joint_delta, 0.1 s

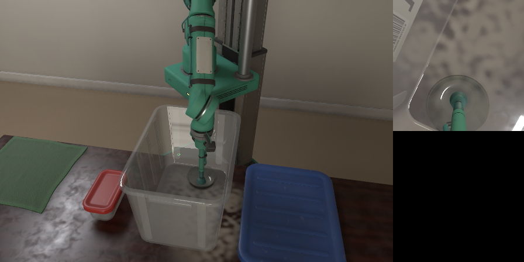R joints -56 27 31 79 -13 49 142, 377 474 10, 0 0 -100, 99 -16 0, 0. Torso joints 531. Camera 836 1122 844, -44 -65 -61, -83 56 0

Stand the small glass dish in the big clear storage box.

R500501501500501497500540
